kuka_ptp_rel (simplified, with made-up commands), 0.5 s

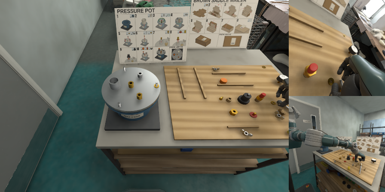R joints 79 87 -95 75 80 -39 21, 499 -625 34, 0 0 -100, 90 -43 0, 13, tips 18 27 106, 17 66 107, 7 43 74, -10 40 66, -21 39 60. Torso joints 656. Base. Head 0 52. Camera 128 -7 540, 62 0 -79, 0 -100 0

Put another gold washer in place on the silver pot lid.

PTP_REL {A1 -0.77, A2 -0.42, A3 -0.37, A4 -0.58, A5 0.23, A6 1.11, A7 0.08}
GRIP(12.9)
